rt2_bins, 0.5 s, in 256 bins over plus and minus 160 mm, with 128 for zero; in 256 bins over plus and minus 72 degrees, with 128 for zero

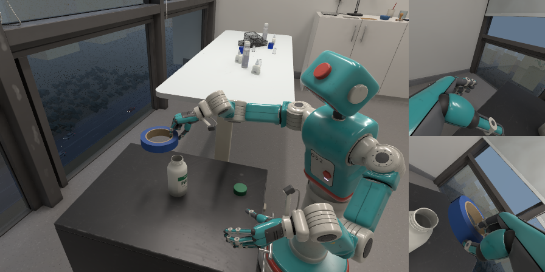R 520 -237 170, 37 -13 -92, 87 -31 40, 7, tips 11 19 82, 11 42 83, 4 30 42, -7 28 37, -14 27 34. L 526 101 147, 31 -88 -35, -95 -33 0, 63, tips 10 8 81, 14 -69 82, 3 -70 83, -8 -70 80, -19 -69 68. Camera 784 378 591, -43 -73 -53, -87 49 4

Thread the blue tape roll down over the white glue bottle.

0 105 176 124 128 128 146 255 128 128 128 128 128 128 128 128 128 128 128 128 128 128 128 128 128 128 128 128 128 0 128 128 128 128 128 128 128 128 128 128 128 128 128 128 128
